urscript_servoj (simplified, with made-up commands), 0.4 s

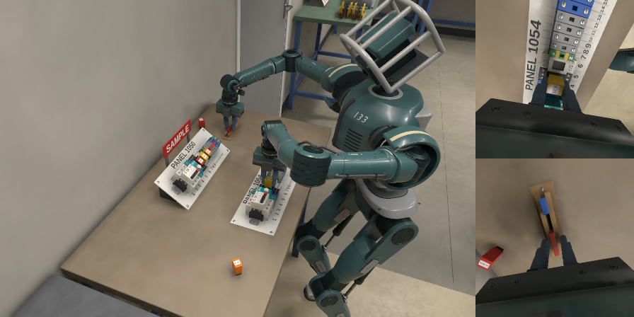R joints 86 69 -94 93 -92 83 -37, 456 -412 34, -1 -1 -100, -87 49 0, 23. L joints 104 15 -107 108 -81 74 -30, 371 3 70, 1 1 -100, -87 49 0, 27. Torso joints 399. Base. Camera 613 957 915, -11 -79 -61, -99 13 1
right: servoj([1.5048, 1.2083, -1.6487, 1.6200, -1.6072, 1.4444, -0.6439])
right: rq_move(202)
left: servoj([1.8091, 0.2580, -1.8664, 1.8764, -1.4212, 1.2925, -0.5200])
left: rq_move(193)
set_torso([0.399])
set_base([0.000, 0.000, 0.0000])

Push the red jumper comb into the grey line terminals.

right: servoj([1.5052, 1.2058, -1.6484, 1.6152, -1.6058, 1.4459, -0.6462])
left: servoj([1.7949, 0.2540, -1.8779, 1.8719, -1.4340, 1.2818, -0.5196])
left: rq_move(217)
set_torso([0.398])
